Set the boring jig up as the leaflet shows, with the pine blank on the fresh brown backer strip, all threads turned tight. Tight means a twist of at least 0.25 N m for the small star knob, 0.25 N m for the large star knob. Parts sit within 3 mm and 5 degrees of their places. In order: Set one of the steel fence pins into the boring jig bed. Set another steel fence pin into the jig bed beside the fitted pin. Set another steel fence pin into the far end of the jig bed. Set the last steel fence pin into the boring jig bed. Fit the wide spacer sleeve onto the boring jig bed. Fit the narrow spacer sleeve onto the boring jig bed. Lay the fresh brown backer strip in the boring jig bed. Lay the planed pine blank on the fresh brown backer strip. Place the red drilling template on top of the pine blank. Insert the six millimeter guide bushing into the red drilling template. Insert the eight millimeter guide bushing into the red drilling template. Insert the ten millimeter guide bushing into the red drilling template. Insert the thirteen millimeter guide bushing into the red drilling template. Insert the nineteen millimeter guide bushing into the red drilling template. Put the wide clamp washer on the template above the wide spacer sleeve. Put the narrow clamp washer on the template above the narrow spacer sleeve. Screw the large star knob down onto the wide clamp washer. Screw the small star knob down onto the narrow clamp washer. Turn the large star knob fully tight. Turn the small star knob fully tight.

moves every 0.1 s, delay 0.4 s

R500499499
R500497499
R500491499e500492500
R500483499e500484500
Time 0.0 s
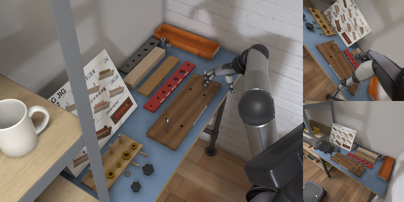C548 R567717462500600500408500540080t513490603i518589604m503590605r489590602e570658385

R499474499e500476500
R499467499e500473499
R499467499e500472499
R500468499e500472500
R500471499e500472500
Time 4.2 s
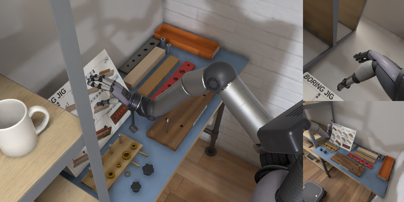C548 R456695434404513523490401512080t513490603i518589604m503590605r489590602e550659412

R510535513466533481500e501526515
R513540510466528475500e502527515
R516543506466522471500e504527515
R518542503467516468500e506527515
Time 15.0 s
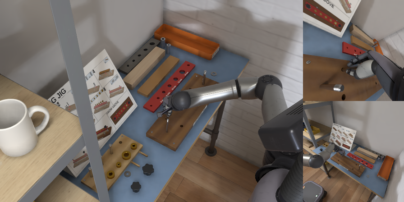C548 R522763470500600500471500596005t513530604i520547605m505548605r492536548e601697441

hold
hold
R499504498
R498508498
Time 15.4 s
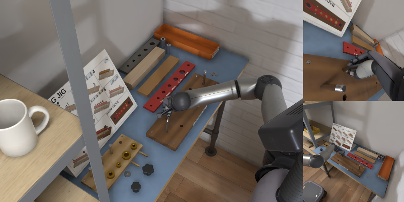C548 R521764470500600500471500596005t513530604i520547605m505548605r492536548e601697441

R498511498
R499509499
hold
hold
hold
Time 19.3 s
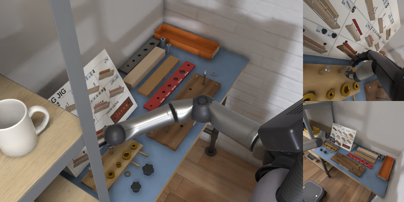C548 R465761428500600500471500596020t513523604i520556605m505556605r491534555e546701421

R501503499t500503500i500495500m500495500
Rt500503500i500495500m500495500
Rt499503500i500495500m500495500r500500499
Rt499499500i500495500m500500499
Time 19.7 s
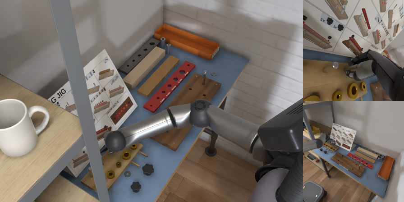C548 R465768428500600500471500596011t513527604i520551605m505551605r492534556e545704419

Rt500502499i500499499m500498499
Rt501507498i499498498m500496498r500500498
R501492499t501506498i499500499m500497499r500500497
R501480499t500505499
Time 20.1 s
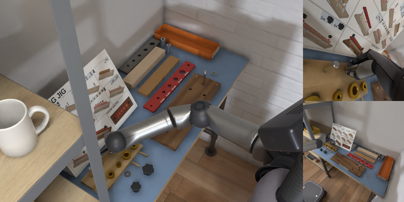C548 R465768428500600500471500596007t513527605i520546606m505547606r492534555e545704419

R508467502i500498500r500500498
R521460508500503500500r500501498
R537460516500505500500e533483531
R550466522500507500500t500505499r500501498
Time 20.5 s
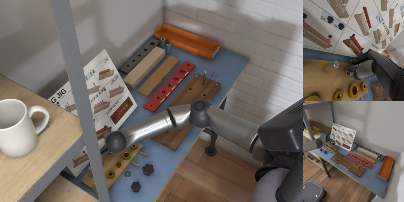C548 R465767428500600500471500596006t513529604i520547605m506547605r492534553e545704420

R557472526500508500500t500506498i499497499m499497499
R560475527500509500500t500507498m499496499r500501498
R561476527500509500500
R562478527500509500500
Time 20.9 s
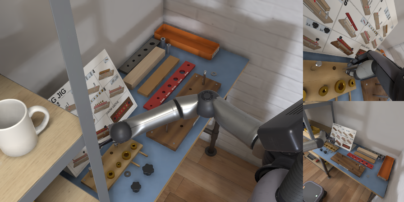C548 R475755432500600500475500597006t513528604i520546605m506547605r492535551e554698428

R562478527500509500500
R562478527500509499500
R562479527500509499500
R562482528500509499500
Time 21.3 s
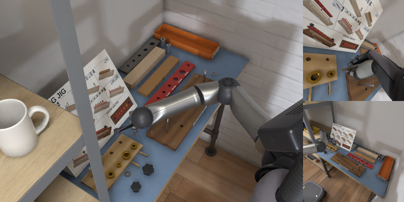C548 R494747441499600500484500599005t513529604i520546605m505547606r492536549e571694437

R559496526500508499500
R553516524500508500500
R546536520500507500500
R539548517500506500500
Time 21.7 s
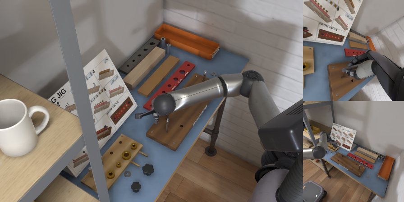C548 R514741450500600500494500600005t513529604i520546605m505547606r492536549e590692441

R531549513500505499500
R522543509
R512530505
R505517502
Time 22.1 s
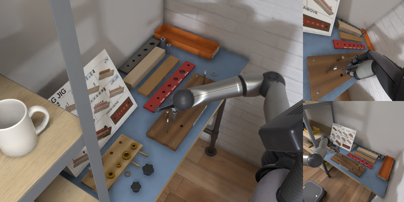C548 R530749457499600500502500600005t513529604i520546605m505547606r492536549e605694441

hold
hold
R500499499
hold
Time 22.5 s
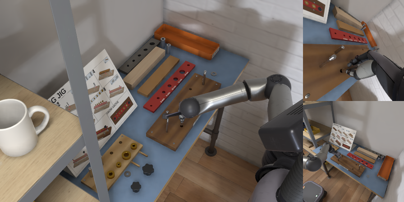C548 R536761460500600500505500600005t513529604i520546605m505547606r492536549e608696440

R500499499
R500500499
R500502500
R500503500
R500503501
R501503501
R501503501
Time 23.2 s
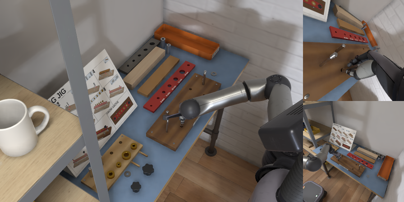C548 R536762460500600500505500600005t513529604i520546605m505547606r492536549e608696440

R501503500
R500503499t499506498i499496498m500495497
R500502498
hold
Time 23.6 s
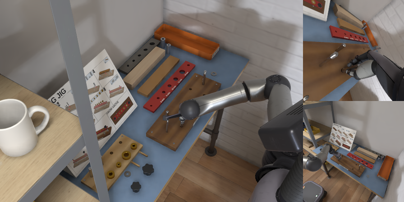C548 R536763461500600500505500600005t513529604i520546605m505547606r492536549e608696440

hold
Ri500498499m500497498
hold
hold
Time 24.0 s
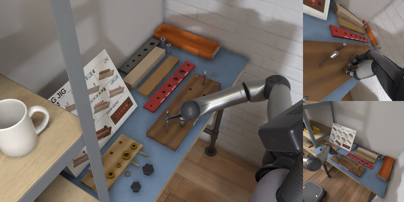C548 R536764461500600500505500600005t513528604i519545605m505546605r492536549e607696440

R499504498
R499509498
R498511498
R499509498
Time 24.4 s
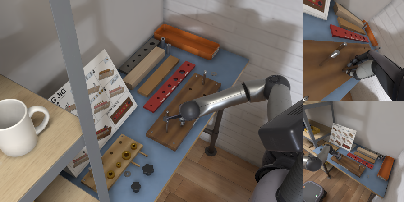C548 R536764461500600500505500600005t513529604i520546605m505547605r492536549e607696440

R499505499
hold
hold
hold
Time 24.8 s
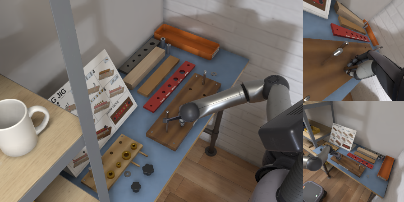C548 R536767460500600500505500600005t513529604i520546605m505547605r492536549e606697440

hold
hold
hold
R499499499
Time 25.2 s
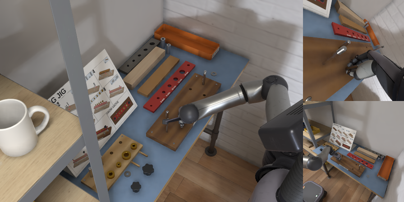C548 R536768460500600500505500600005t513529604i520546605m505547605r492536549e606697440

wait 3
Rt501505499i499498500m500497499
Rt500502500i500499500m500499500
R500498499t500499500i500501500m500501500
R500496499t500498500i500502500m500502500
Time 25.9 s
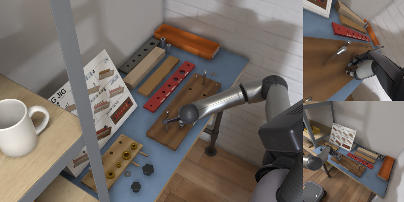C548 R536768460500600500505500600005t513529604i520546605m505547605r492536549e606697440

R500486499t500497500i500504500m500503500
R499473499t500496500i500504500m500504500
R494457496500499500500t500494500i500508500m500508500r500499503
R486447490500498500500t500496500i500507500r500499504
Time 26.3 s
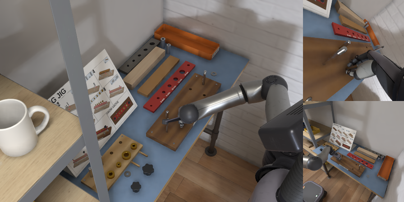C548 R536768460500600500505500600007t513528604i520547605m505548605r492536549e606697440

R470452481500494500500i500506500r500499505
R455463472501491500500r500499504
R444478466501489500500
R439488463500488500500e444501501
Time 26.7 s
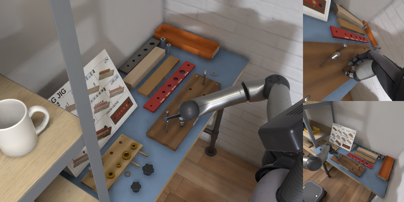C548 R535759460500600500504500600019t513523604i520553605m505555605r492535550e607695440

R437496462500488500500e441505497
R437502461500488500500e441506493
R437505461500488500500e440504488
R436507461500488501500
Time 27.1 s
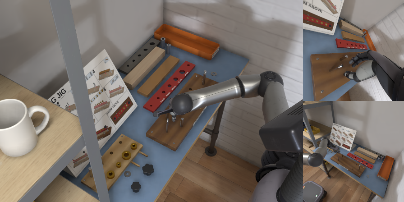C548 R521748452500600500495500600023t513521604i520558605m505557605r492534555e594692441

R437508461500487501500
R437507462500487501500
R437507462500487500500e445507470
R437507462500488500500
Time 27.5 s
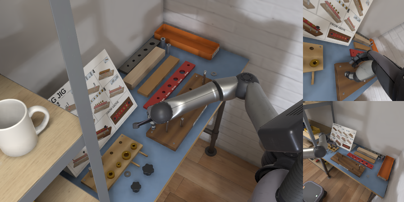C548 R500748440500600500482500598023t513521604i520558605m505557605r492534555e574694438

R438507461500488500500
R440507463500488501500
R451509469500490501500
R464510477501493501500
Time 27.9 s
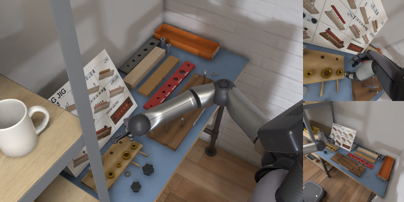C548 R479751429501600500468500595023t513521604i520558605m505557605r492534555e556696430

R479508486501496501500
hold
hold
hold
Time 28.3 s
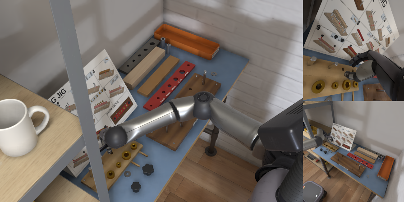C548 R461754418501600500456501590023t513521604i520558605m505557605r492534555e542698418

hold
hold
hold
R501499499
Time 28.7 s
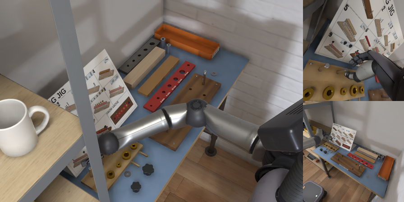C548 R457755416500600500454500589023t513521604i520558605m505557605r492534555e540699415

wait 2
R502505499t500502500m500499500
R503511498t501507499i499498500m500497499r500500499
R503521498t500502500i499500500m500499500r500500501
R501527498t500505499i500498500m500497499r500500499
R501530499t500502500i501496500m500496500r500500501
R500528499m500496500e500518495
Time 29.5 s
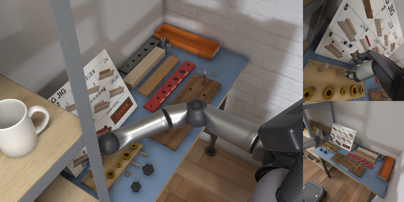C548 R457757416500600500454500589020t513524604i520557605m505556605r492534555e541699415

R501519499t500502500i500496500m500496500e500513497
Ri500496500m500496500
Rt500502500i500496500m500496500
Rt500502500i500495500m500496500
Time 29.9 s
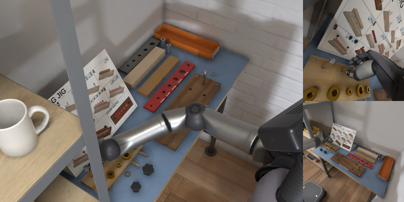C548 R457766416500600500454500589013t513527604i520554605m505552605r492534555e540703414

R500499499t500502500i500495500m500496500
Rt499498500m500499500
Rt500503499i499499499m500499499r500500499
Rt501507498i499499499m500498499r500500497
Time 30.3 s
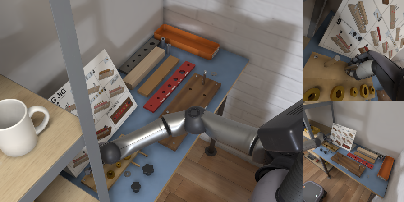C548 R458769416500600500454500589007t513529604i520549605m505548605r492534556e540705414

R501492499
R501478499i499497499
R508469507t500505499m500497499r500500498
R521467521500501500500r500500498
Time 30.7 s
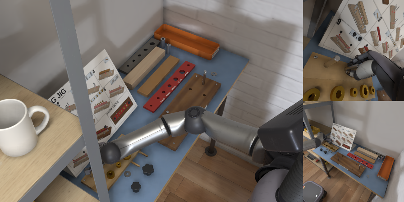C548 R457769416500600500454500589006t513529604i520548605m505547605r492534554e540705413

R535475537500502500500r500500498
R545485548500503500500
R549493553r500501498e550496541
R551497553500503500500
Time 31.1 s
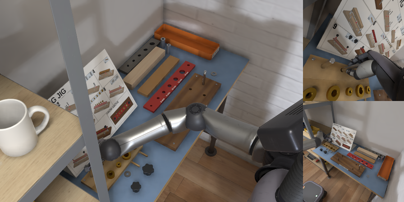C548 R459761417500600501454499589005t513530604i520548605m505547605r492534552e542701417

R551499553
R551499553500503500500
R551499554500503500500m500497498r500501499
R551499554500503499500
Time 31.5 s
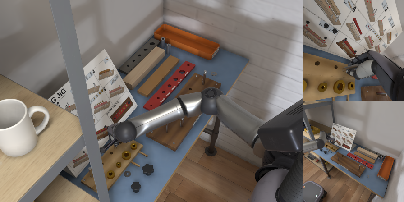C548 R474758434500600500457499590005t513530604i520548605m505547605r492535549e557699430

R551499554500503499500
R551499554500503500500
R551499554500503500500e548499508
R551499554500503500500e545500505
